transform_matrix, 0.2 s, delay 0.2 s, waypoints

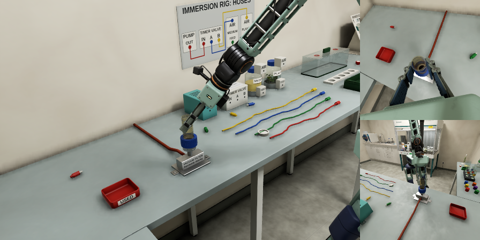R 589 -222 168, 59 -19 -79, -31 -95 0, 37. Base. Camera 528 673 607, 9 -90 -43, -99 -5 -10
matrix: 0.747 -0.311 0.587 0.589 -0.243 -0.950 -0.194 -0.222 0.618 0.002 -0.786 0.168; gripper: 0.037
base: 0.000 0.000 0.000

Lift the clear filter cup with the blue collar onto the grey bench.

matrix: 0.714 -0.414 0.565 0.572 -0.327 -0.910 -0.254 -0.269 0.619 -0.003 -0.785 0.202; gripper: 0.033
base: 0.000 0.001 0.000
